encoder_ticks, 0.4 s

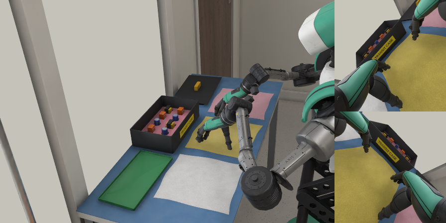R joints 49 45 -45 133 34 -89 49, 465 -103 32, 1 1 -100, 98 22 1, 96, tips 15 -11 123, 21 105 124, 4 105 125, -12 106 122, -28 102 103. L joints 60 47 -56 130 37 -84 52, 474 85 30, 1 0 -100, -96 27 -1, 96, tips 15 11 123, 21 -102 125, 4 -106 125, -13 -106 121, -28 -104 102. Torso joints 167. Base. Camera 112 1230 849, 38 -78 -49, -92 -39 -8
2606,2565,1534,3557,2433,1039,2603,96,15,-11,123,21,105,124,4,105,125,-12,106,122,-28,102,103,2731,2582,1406,3523,2470,1092,2638,96,15,11,123,21,-102,125,4,-106,125,-13,-106,121,-28,-104,102,167,0,0,2048

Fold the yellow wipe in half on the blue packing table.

2591,2572,1529,3553,2421,1058,2602,87,16,1,126,21,98,126,4,100,125,-13,99,122,-28,99,105,2721,2580,1397,3519,2454,1102,2640,87,15,5,124,21,-99,125,4,-98,125,-12,-99,121,-28,-99,105,167,0,0,2048
